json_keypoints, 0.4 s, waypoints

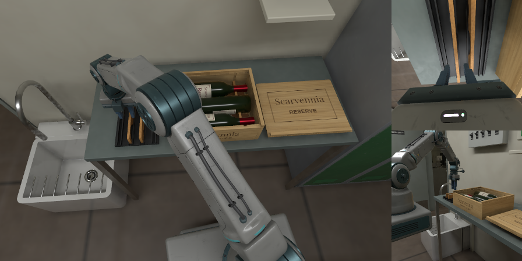R 612 306 92, -5 1 -100, -13 -99 0, 33. Base. Camera 108 137 824, 47 -8 -88, -19 -98 -1
{"arm": {"points": [617.4, 305.4, 212.3, 615.1, 332.8, 92.5, 608.1, 279.9, 92.4]}, "base": [0.0, 0.0, 0.000]}

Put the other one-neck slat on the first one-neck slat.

{"arm": {"points": [618.8, 305.2, 167.0, 616.5, 332.7, 47.3, 609.7, 279.8, 47.1]}}
